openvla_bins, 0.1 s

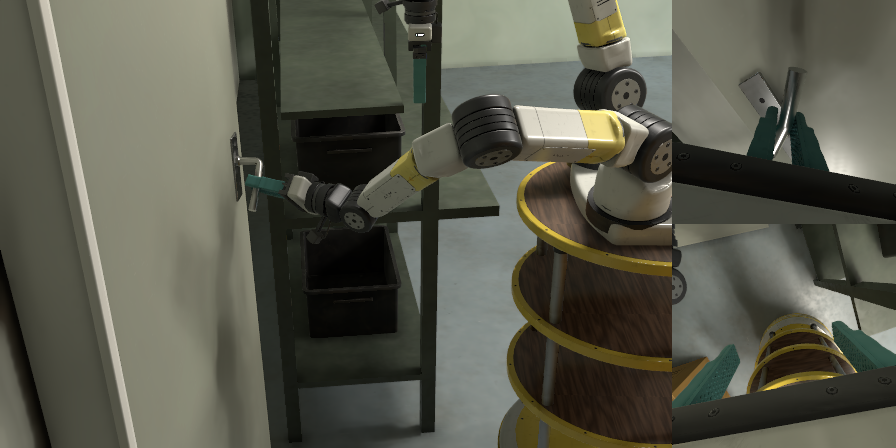R 178 -291 1781, 4 89 46, 9 -46 88, 110. L -173 -87 1790, -87 -21 45, -37 -31 -87, 17. Camera 1728, -4 -89 -46

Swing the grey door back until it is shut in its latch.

128 128 128 128 128 128 255 110 128 132 133 122 124 0
